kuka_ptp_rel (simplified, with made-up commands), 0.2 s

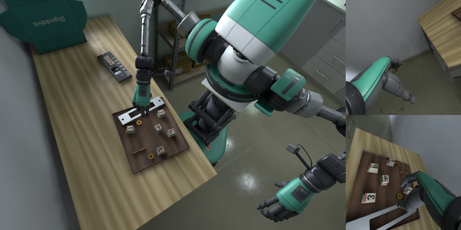R joints -12 123 20 129 103 -29 9, 460 -176 115, 0 0 -100, 74 68 0, 38, tips 15 20 124, 24 73 125, 7 73 125, -10 41 65, -21 39 59. L joints 108 118 -79 133 89 -67 17, 383 416 176, 0 -1 -100, -100 1 0, 96, tips 15 12 123, 21 -106 124, 4 -106 125, -13 -107 122, -28 -104 102. Torso joints 169. Base. Camera 697 163 786, -40 -30 -86, -72 69 9

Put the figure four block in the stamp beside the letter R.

R: PTP_REL {A1 -11.78, A2 -0.25, A3 12.35, A4 -4.38, A5 12.03, A6 -4.08, A7 -22.18}
R: GRIP(38.0)
L: PTP_REL {A1 0.00, A2 0.03, A3 -0.03, A4 -0.04, A5 0.03, A6 0.04, A7 -0.07}
